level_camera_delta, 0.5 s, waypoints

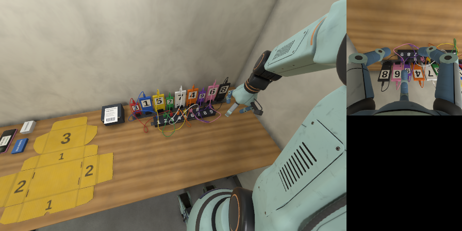R 283 493 389, -7 99 11, -96 -10 25, 67, tips 0 -41 144, 36 21 144, -36 21 144. Base. Camera 1509, 0 82 58, 100 0 0

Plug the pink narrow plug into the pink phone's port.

R509509442506503498501t500500500i500500500m500500500 B500500500
